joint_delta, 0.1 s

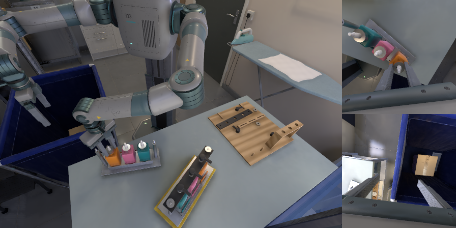R joints 84 57 -91 109 -96 85 -83, 565 -342 229, 0 0 -100, -70 -71 0, 128. L joints 83 15 -101 88 83 -77 151, 610 12 153, 0 0 -100, 97 -24 0, 36. Torso joints 860. Base. Camera 865 381 789, -64 -20 -74, -30 95 1

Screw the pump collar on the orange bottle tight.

R500500500499500500500500 L510496484497510513166496 B500500500
